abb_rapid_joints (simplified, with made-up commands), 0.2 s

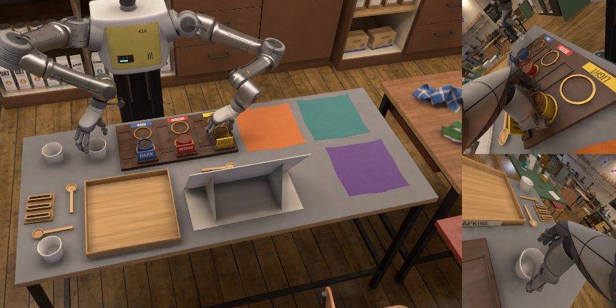R joints 109 56 -111 128 -107 86 -36, 474 -214 908, 0 0 -100, 63 -77 0, 96, tips 10 -5 134, 25 107 136, 7 107 136, -11 108 131. L joints 29 70 -23 123 104 -75 -42, 496 286 871, 0 0 -100, 1 100 0, 53, tips 13 -14 134, 25 -81 135, 7 -85 135, -11 -80 131. Torso joints 645. Base. Camera 1811 -68 2231, -64 20 -74, 26 97 3
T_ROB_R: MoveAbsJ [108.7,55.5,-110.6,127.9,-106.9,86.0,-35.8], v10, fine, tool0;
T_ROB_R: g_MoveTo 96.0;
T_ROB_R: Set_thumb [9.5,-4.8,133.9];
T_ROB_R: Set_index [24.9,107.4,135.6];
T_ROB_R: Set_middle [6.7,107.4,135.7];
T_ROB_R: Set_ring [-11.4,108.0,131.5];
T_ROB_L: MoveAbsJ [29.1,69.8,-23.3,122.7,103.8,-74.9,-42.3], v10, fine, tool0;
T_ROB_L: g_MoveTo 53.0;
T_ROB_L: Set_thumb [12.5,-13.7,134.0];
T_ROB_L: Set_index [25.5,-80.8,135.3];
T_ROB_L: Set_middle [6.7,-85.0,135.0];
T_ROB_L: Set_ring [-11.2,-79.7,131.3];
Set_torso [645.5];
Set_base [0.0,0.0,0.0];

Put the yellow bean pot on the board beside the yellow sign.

T_ROB_R: g_MoveTo 95.8;
T_ROB_R: Set_thumb [9.7,-4.4,133.9];
T_ROB_R: Set_index [24.9,106.7,135.6];
T_ROB_R: Set_middle [6.7,107.6,135.6];
T_ROB_R: Set_ring [-11.4,108.1,131.4];
T_ROB_L: MoveAbsJ [28.8,69.7,-23.5,122.8,103.4,-74.7,-42.3], v20, fine, tool0;
T_ROB_L: g_MoveTo 38.1;
T_ROB_L: Set_thumb [13.5,-43.7,128.0];
T_ROB_L: Set_index [23.9,-64.3,131.3];
T_ROB_L: Set_middle [6.6,-75.3,133.0];
T_ROB_L: Set_ring [-11.1,-75.0,130.4];
Set_base [0.0,0.2,0.0];
